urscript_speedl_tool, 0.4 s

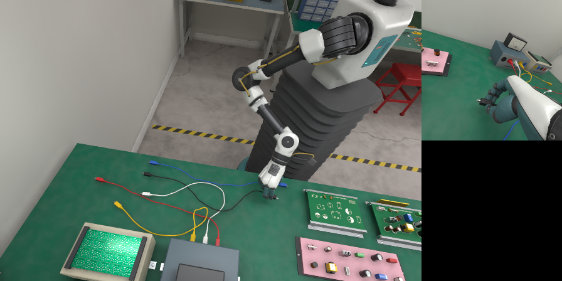R 302 800 375, 10 98 -19, -63 -8 -77, 7, tips 16 37 123, 24 59 125, 8 59 125, -10 43 56, -22 42 51. Base. Camera 870, 6 78 62, 100 -8 0

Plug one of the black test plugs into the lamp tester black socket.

speedl(in_tool([-0.036, 0.096, -0.033, -0.18, -0.07, 0.69]), a=5)
rq_move(255)
set_thumb([0.000, -0.005, 0.003])
set_index([0.002, 0.002, 0.000])
set_middle([0.000, 0.003, 0.002])
set_ring([0.000, 0.000, 0.000])
set_little([0.000, 0.000, 0.000])
set_base([0.000, 0.000, 0.000])
